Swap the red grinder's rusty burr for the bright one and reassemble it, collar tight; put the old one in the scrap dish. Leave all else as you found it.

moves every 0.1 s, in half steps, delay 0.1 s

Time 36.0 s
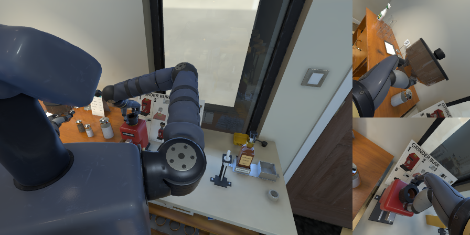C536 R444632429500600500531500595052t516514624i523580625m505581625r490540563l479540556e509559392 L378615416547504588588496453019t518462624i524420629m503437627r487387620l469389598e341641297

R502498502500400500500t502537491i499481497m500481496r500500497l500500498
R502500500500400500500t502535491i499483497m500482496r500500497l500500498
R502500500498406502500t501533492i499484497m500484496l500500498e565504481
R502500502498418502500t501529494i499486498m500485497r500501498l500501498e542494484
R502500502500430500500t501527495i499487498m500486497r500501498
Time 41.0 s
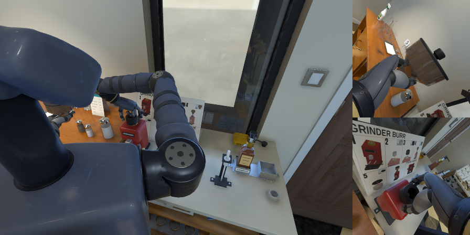C536 R444632429500600500598500519066t515506624i524587626m506587626r490541566l479539559e489567392 L377615416547504588588496453019t518462624i524420629m503437627r487387620l469389598e341641298

hold
Rt500507500i500494500m500493500
Rt500502500i500497500m500495500
R502500500500498500500t500510500i500496500m500495499r500500499
R502500500500490500500t499502500i500498500m500499500r500500501
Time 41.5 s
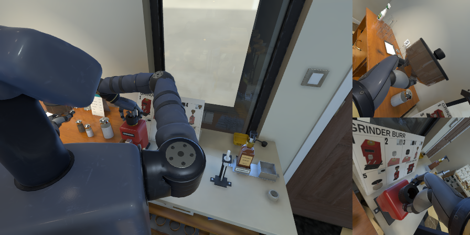C536 R444632429500600499598500520058t516510624i524583626m506583626r490541566l479539559e489567392 L378615416547504588588496453019t518462624i524420629m503437627r487387620l469389598e340641298

R502498500502456502500t499504500i500495500
R502498500502418500500t499498500e554468502
R502498500500400500500t499501500i500499500
R502498500500398500500t500516498i499494499m500492498r500500498l500500499
R502500498500400500500t502531494i499487498m500486496r500500497l500500497e583478495
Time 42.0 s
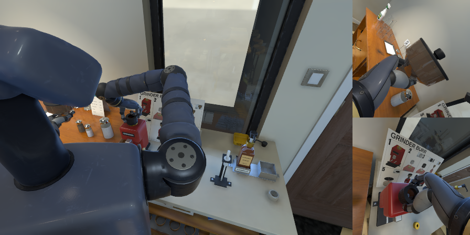C536 R444632429500600500568500573057t516510625i524581626m506582626r490541566l479539559e500562393 L378615416547504588588496453019t518462624i524420629m503437627r487387620l469389598e340641297

R502500500500400500500t502539490i499482497m500482495
R502498500500398500500r500500497e593492487
R502498500500398502500t502538489i498480496m500481495r500500497l501501498
R502498502498400502500l501501498
R502498502498404500500t501536491i498481497m499482496r500500497l501501498e570508482
